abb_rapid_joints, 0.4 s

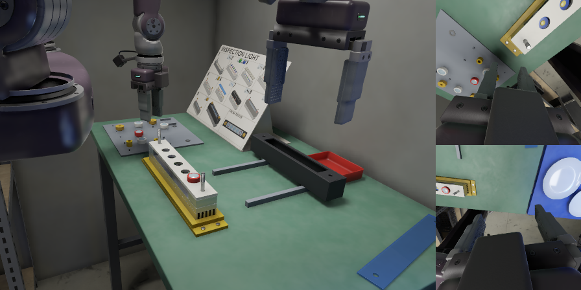R joints 23 7 22 105 0 46 -42, 381 -326 293, 0 1 -100, 31 -95 -1, 94. L joints 0 32 14 133 3 1 -58, 326 186 127, 0 0 -100, -82 -57 0, 39. Torso joints 834. Base. Camera 81 -643 405, 44 81 -39, 89 -46 5
T_ROB_R: MoveAbsJ [23.3,7.4,22.1,104.6,0.4,46.0,-41.7], vmax, fine, tool0;
T_ROB_R: g_MoveTo 93.5;
T_ROB_L: MoveAbsJ [-0.5,32.3,13.9,132.6,3.3,1.1,-58.1], vmax, fine, tool0;
T_ROB_L: g_MoveTo 39.0;
Set_torso [834.3];
Set_base [0.0,0.0,0.0];

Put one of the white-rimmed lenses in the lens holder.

T_ROB_R: MoveAbsJ [23.3,7.4,22.1,104.6,0.3,46.0,-41.5], vmax, fine, tool0;
T_ROB_R: g_MoveTo 94.0;
T_ROB_L: MoveAbsJ [18.0,38.9,16.6,126.5,-3.4,-1.9,-58.7], vmax, fine, tool0;
